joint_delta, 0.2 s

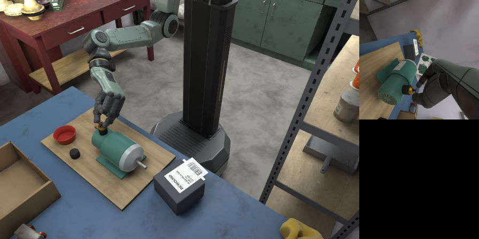R joints -2 12 94 46 -69 -109, 670 166 159, 68 12 -72, -9 99 8, 8, tips 19 36 149, 21 74 150, 8 52 90, -13 48 79. Torso joints 789. Base. Camera 976 764 771, -54 -47 -70, -66 75 0

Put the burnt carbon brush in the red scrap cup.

R500499492503507492495t500504500i500496500m499500500r500500500 B500500500
